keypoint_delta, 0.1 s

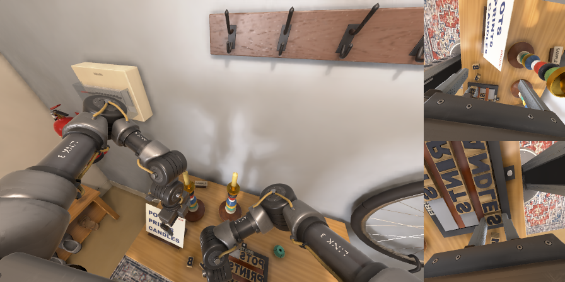R 6 789 78, 1 100 0, -35 1 -94, 33. L -139 595 231, 0 100 0, 44 0 90, 110. Base. Camera 826, -1 66 75, 100 2 0

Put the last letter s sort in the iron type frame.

R502503501488499469511499530 L500500500 B500500500
